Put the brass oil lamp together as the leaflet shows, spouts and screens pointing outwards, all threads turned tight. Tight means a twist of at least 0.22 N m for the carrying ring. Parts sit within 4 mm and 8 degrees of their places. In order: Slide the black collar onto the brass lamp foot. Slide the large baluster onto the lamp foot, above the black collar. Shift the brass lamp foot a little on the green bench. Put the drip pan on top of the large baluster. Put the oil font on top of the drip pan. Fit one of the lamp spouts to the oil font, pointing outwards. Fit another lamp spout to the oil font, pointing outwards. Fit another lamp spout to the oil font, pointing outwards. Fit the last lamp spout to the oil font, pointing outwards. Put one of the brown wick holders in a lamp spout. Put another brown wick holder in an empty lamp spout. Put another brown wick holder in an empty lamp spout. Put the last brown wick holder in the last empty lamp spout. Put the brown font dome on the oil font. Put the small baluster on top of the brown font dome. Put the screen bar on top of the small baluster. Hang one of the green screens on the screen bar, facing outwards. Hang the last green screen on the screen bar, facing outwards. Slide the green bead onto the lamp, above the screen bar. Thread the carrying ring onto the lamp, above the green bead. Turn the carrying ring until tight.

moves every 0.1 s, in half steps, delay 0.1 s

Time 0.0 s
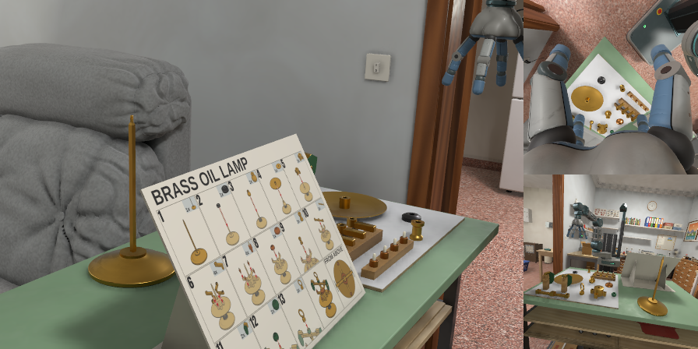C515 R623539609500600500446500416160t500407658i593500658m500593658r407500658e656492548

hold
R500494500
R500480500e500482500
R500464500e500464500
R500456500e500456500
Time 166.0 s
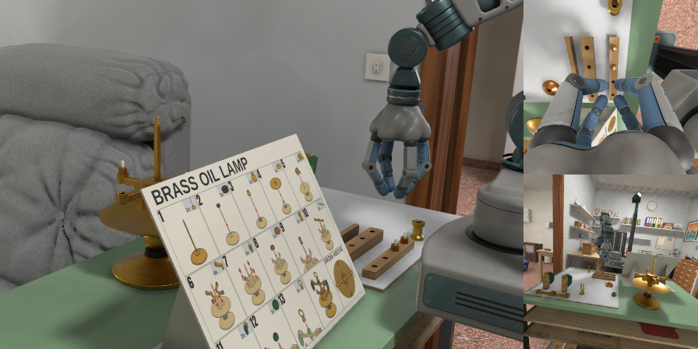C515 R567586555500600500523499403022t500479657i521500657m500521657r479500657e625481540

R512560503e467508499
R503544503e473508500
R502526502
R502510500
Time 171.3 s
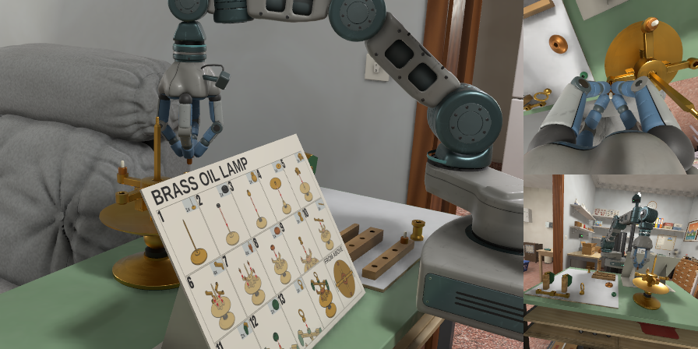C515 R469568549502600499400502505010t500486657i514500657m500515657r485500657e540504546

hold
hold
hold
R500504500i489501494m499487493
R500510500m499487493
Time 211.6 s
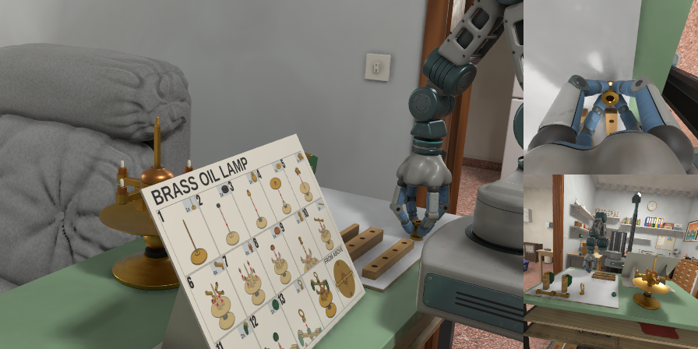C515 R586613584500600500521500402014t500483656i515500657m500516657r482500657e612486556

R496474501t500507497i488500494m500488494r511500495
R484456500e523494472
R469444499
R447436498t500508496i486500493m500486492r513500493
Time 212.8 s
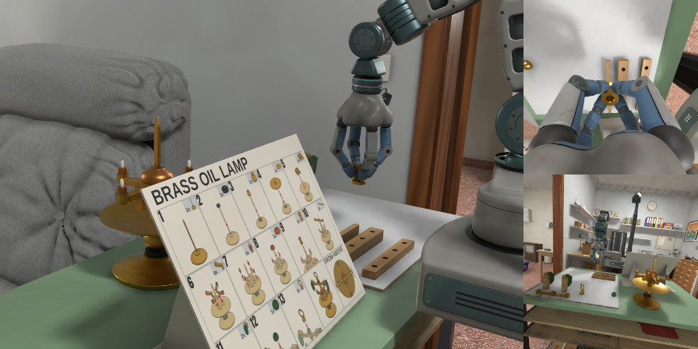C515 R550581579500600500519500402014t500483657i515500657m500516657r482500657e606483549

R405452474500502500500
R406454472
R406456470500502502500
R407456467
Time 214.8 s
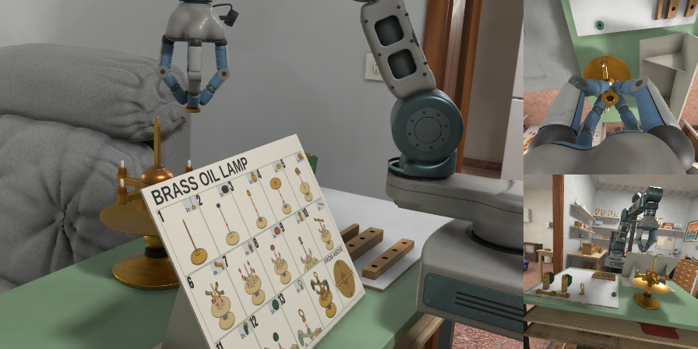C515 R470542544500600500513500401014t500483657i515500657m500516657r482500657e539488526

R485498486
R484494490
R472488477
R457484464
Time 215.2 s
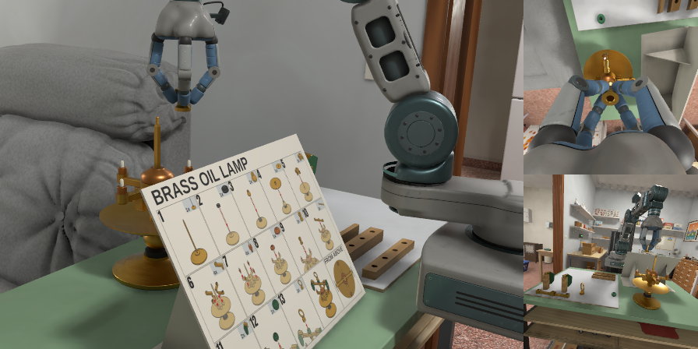C515 R466541540500600500513500401014t500483657i515500657m500516657r482500657e534489522

R454486461
R464496469
R480500481500500500500
hold
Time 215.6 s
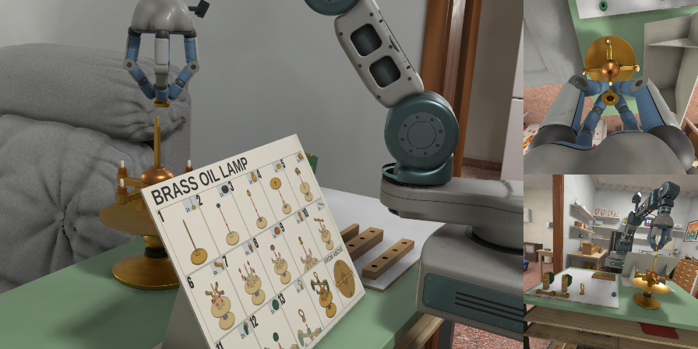C515 R458539533500600500513500401014t500483657i515500657m500516657r482500657e527493520

hold
R500500500
hold
R500502500
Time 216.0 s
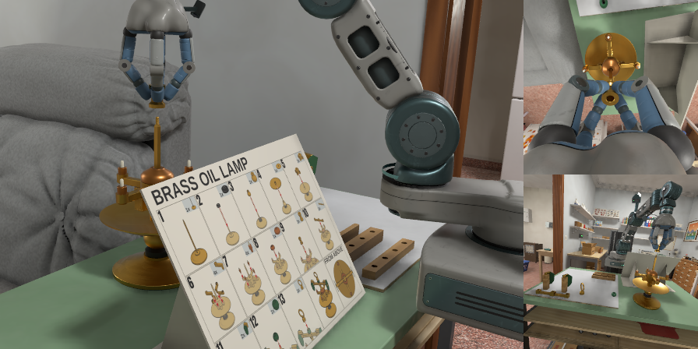C515 R457539532500600501513501401014t500483657i515500657m500516657r482500657e525494519

R502506500
R502510500
R500510500
R500510500
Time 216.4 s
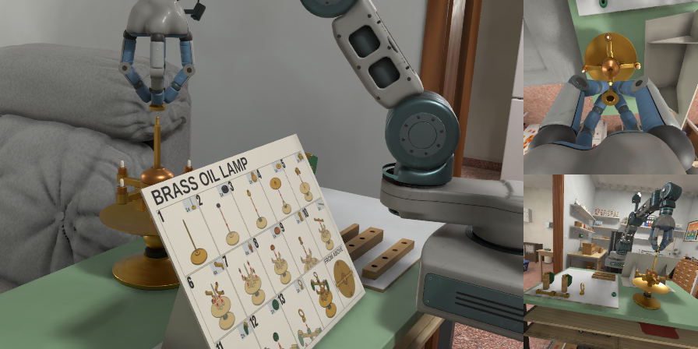C515 R457541532500600500513501401014t500483657i515500657m500516657r482500657e526494519

R502510500
R500510502
R500510502
R500512500
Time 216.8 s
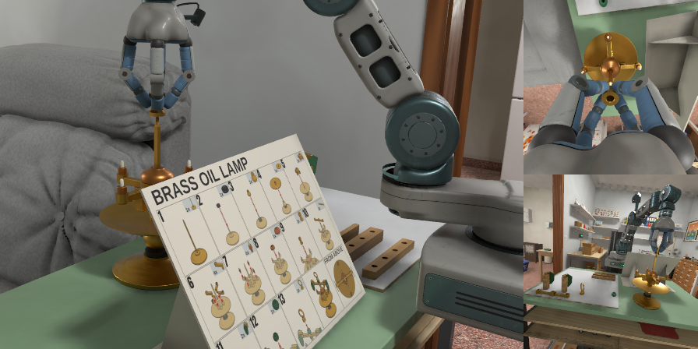C515 R457543532500600501513501401014t500483657i515500657m500516657r482500657e527493519

R500510500
R500510500
R502510500
R502510500
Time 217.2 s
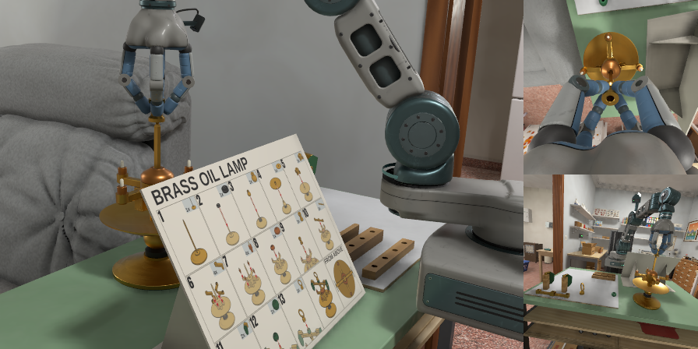C515 R457546532500600501513501401014t500483657i515500657m500516657r482500657e527493520

R500510502
R500512502
R502510500
hold
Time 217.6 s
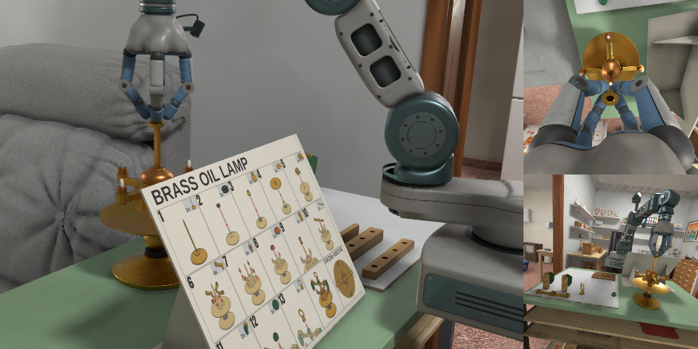C515 R457548532500600500513500401014t500483657i515500657m500516657r482500657e527493520

R500500500
hold
R500500500
hold
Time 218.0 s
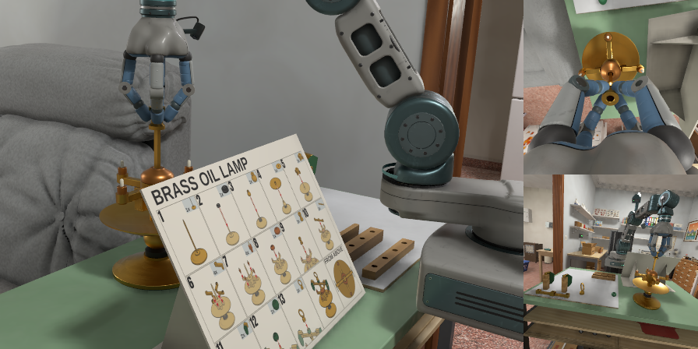C515 R457549532500600500513500401014t500483657i515500657m500516657r482500657e528493520

hold
R498512500e487514513
R498526500e474526531
R500546500e465538547
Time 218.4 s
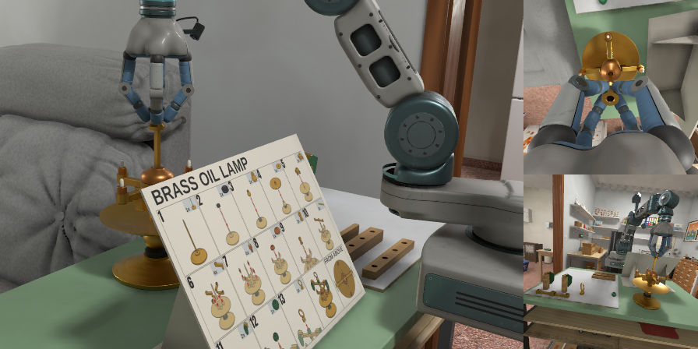C515 R457549532500600501513501401014t500483657i515500657m500516657r482500657e526494521

R502560500e458550550
R502562500e457552535
R500556500e464546525
R500540500e481534530
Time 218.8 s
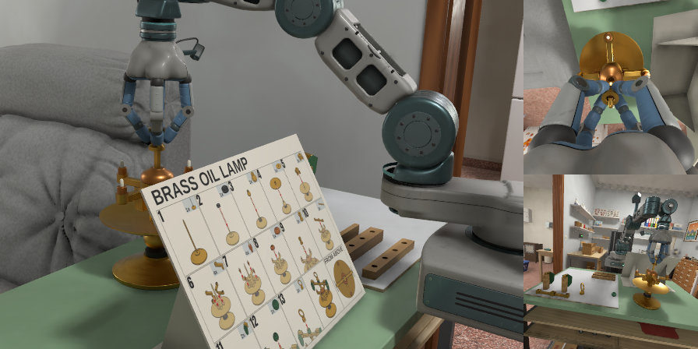C515 R457559532499600501513502401014t500483657i515500657m500516657r483500657e518504530

R502528500e498524536
R502518500e504514526
Re504504511
hold
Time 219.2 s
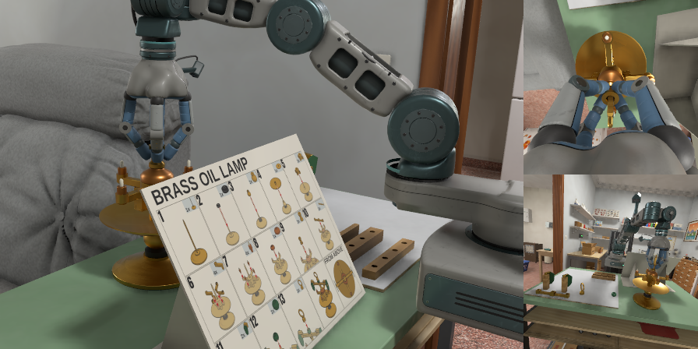C515 R457566532500600501513501401014t500483657i515500657m500516657r483500657e515510536

hold
Rt500508496i486500492m499485492r514500492
Rt500503498i494500497m500493497r506500497
Rt500499500i501500500m500501500r499500500
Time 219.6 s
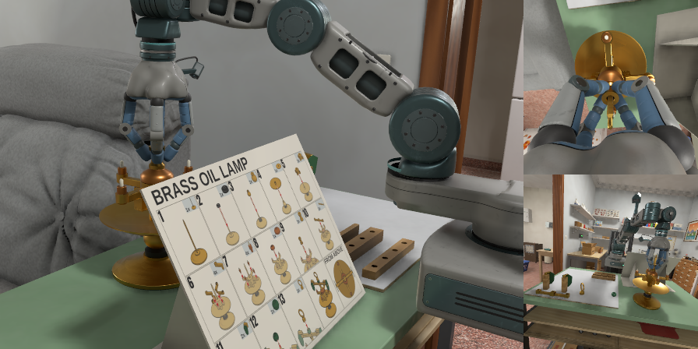C515 R457566532500600501513501401014t500483657i516500657m500516657r482500656e516510536

Rt500497500i503500500m500503500r497500500
Rt500496500i504500500m500505500r496500500
Rt500488500i514500500m500513500r487500500
Ri512500500r490500500
Rm500508500
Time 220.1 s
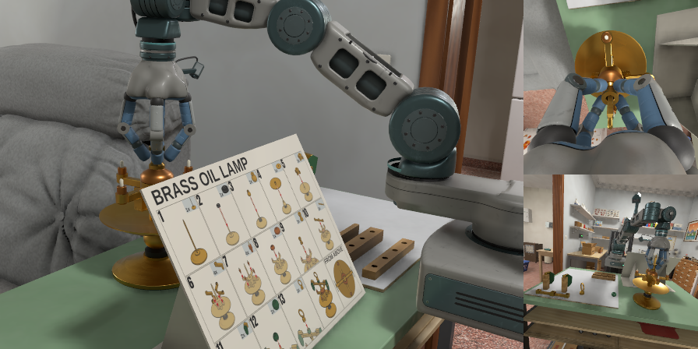C515 R457566532500600500513500401027t500477657i522500657m500523657r476500657e516510536

Rr498500501
hold
hold
R500490500
R500474500
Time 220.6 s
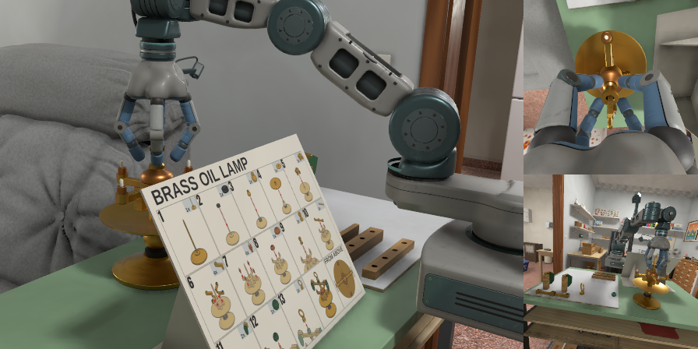C515 R457566532500600500513500401042t500469657i530500657m500531657r469500658e516510536

R500452498
R500432498
R502434502
R503448507
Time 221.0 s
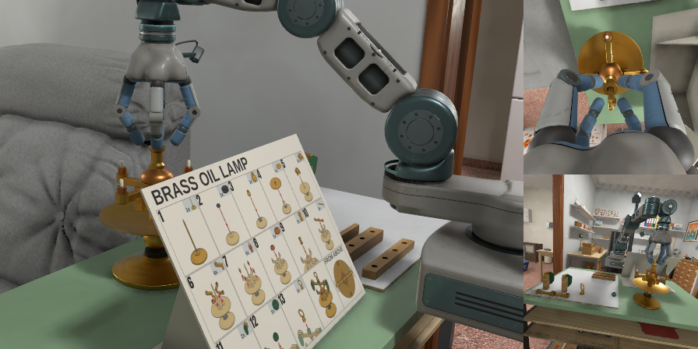C515 R457557532500600500513500401042t500469657i530500657m500531657r469500658e521500530

R501456513e527470453
R503456513e513482462
R503452507e498498481
R503454521e490504506
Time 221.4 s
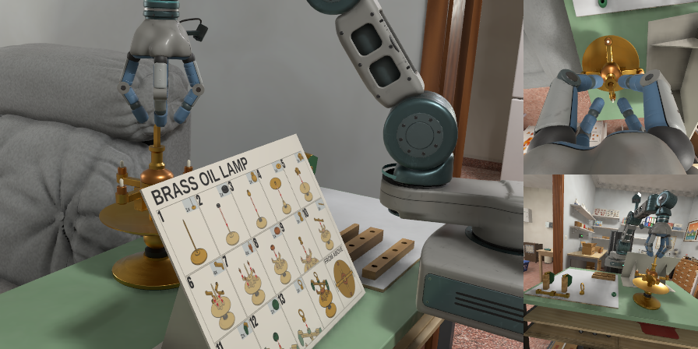C515 R459548534500600500513500401042t500469657i530500657m500531657r469500658e529492521

R519472562
R536488594
R544502604500498500500
R542512604
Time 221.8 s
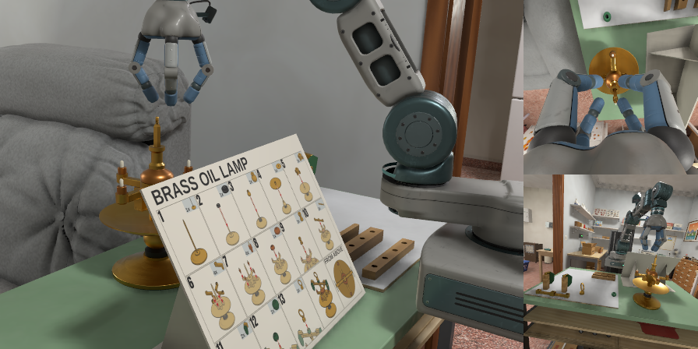C515 R462542545500600500513500401042t500469657i530500657m500531657r469500658e530492525

R542520602500496498500e519498543
R542524602e518502545
R541526600500496500500e517508553
R542528602e508518555
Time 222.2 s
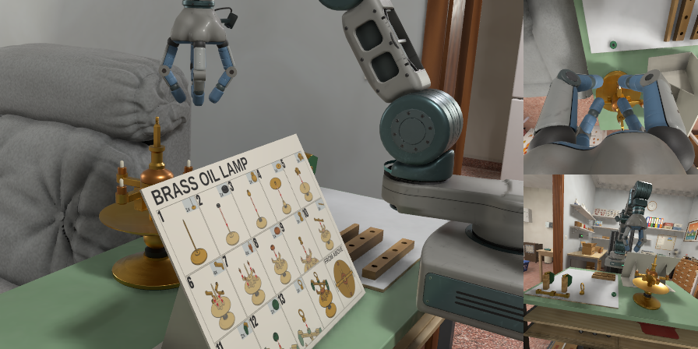C515 R471546567500600500515500401042t500469657i530500657m500531657r469500658e535491535

R542530602500498500500e501526551
R539532597
R539534597500496500500
R541536600
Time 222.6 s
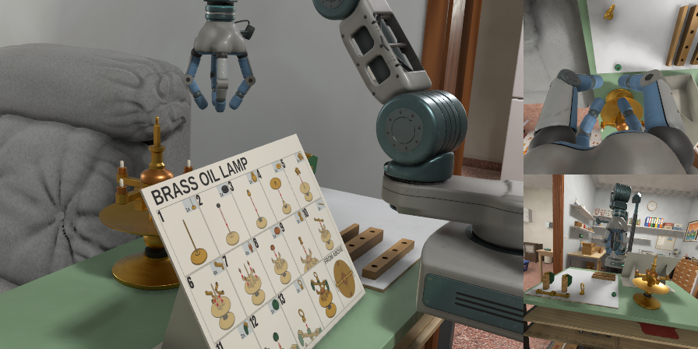C515 R480552589501600500517500402042t500469657i530500657m500531657r469500658e536496547

R539538599500498500500
R539540597502498500500
R539542597502496502500
R538544595
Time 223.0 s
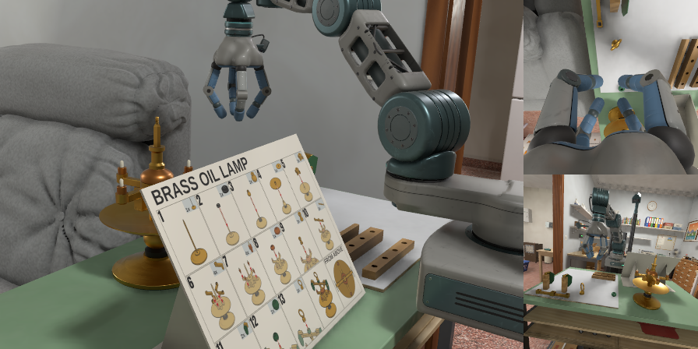C515 R489561611501600500520500402042t500469657i530500657m500531657r469500658e538505562

R538546595500498500500
R538552593500496500500
R535556590
R533558581
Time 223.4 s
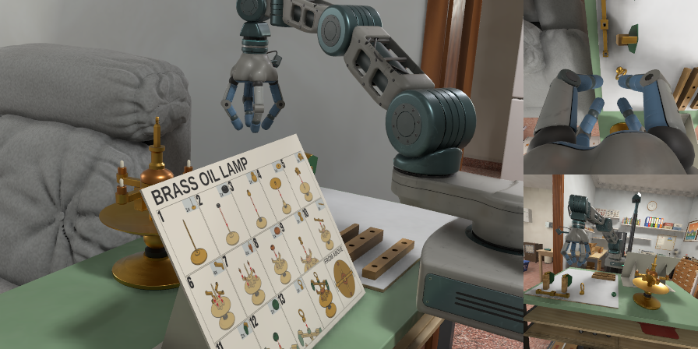C515 R497571631501600499522499403042t500469657i530500657m500531657r469500658e542515578

R526560567
R516554549
R506542528
R501528513
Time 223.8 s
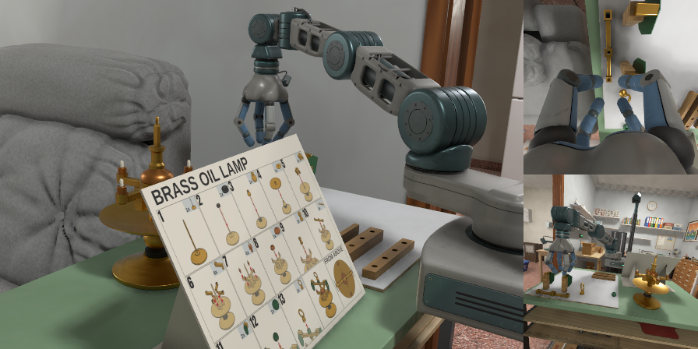C515 R503585646500600499523499403042t500469657i530500657m500531657r469500658e546529590

R499514504
hold
hold
R500510500t500502501i497500500m500497500r503500500
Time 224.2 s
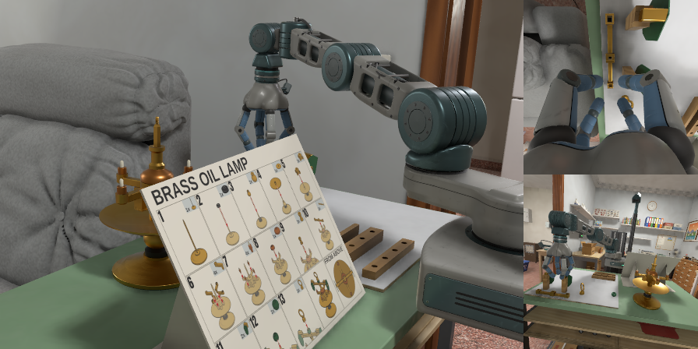C515 R503588647500600500523500403042t500469657i530500657m500531657r469500658e546532591

R500524502t500502499i495500498m500495498r506500498
R498542502t500509497i485500495m500485495r516500494
R498558502t500503499i496500499m500496499r505500498
R498574502t500506498i491500496m500491496r509500496
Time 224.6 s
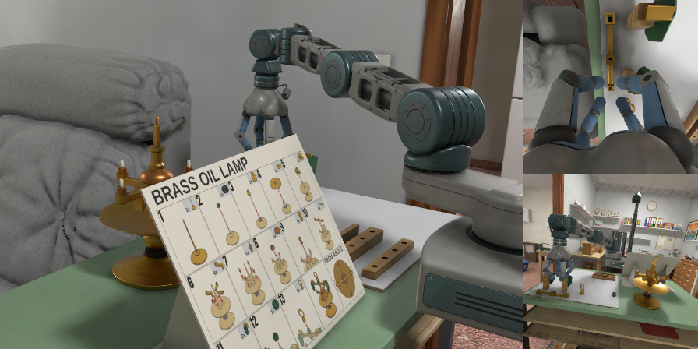C515 R503593647500600500523500403033t500473656i524500656m500525656r476500656e545537591

R500582502t500497502i507500503m500507503r492500503
R498570502e471568467
R498554500e456540449
R498536491
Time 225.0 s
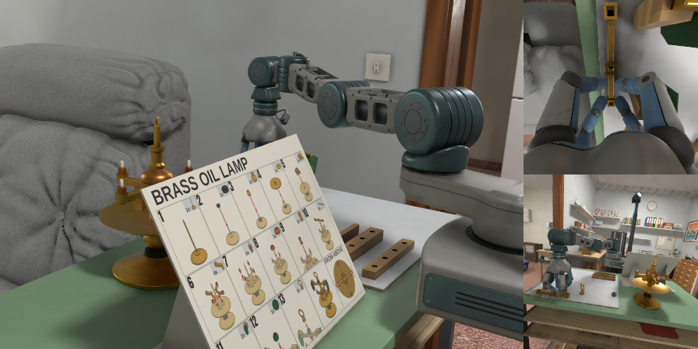C515 R503609648500600499522499403032t500474657i524500656m500525656r476500656e543552590

R504522499e487528485
R505516505e494512492
R496504501e493500494
Re495498497
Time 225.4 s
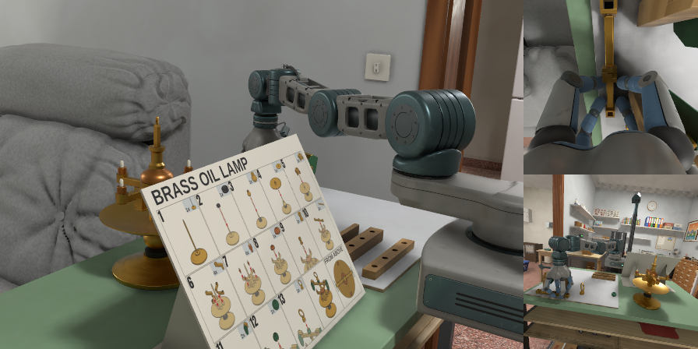C515 R503616647500600500523500403036t500473657i527500657m500528657r473500657e539555585

hold
hold
hold
Rt500504500i495500500m500495500r504500500
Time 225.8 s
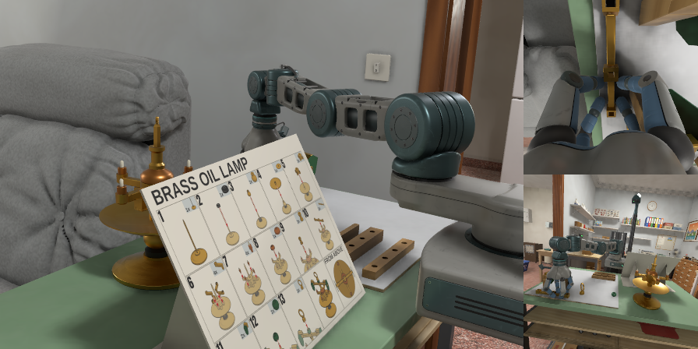C515 R503616647500600500523500403036t500473657i527500657m500528657r473500657e539555585

R500500500
Rt500505500i495500500m500495500r505500500
Rt500505500i495500500m500495500r505500500
Rt500505500i495500500m500495500r504500500
